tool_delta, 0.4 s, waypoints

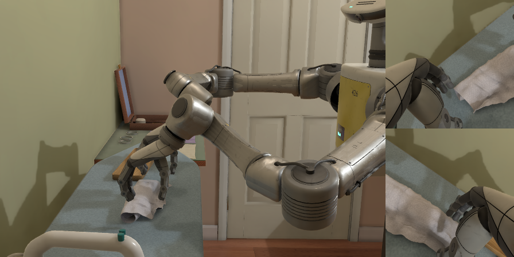R -97 414 1305, 0 100 -2, -100 0 6, 63, tips 12 11 134, 25 90 135, 7 90 135, -11 91 132. L -109 408 1094, 0 100 2, 100 0 -8, 58, tips 12 -14 134, 25 -88 135, 7 -88 135, -11 -88 131. Base. Camera 1367, 0 22 98, 100 -1 0

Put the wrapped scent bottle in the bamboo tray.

R574537507500499500501t500500500i500500500m500499501r500500500 L433472477500498511499t500500500i500500500m500500499r500500500 B500500500
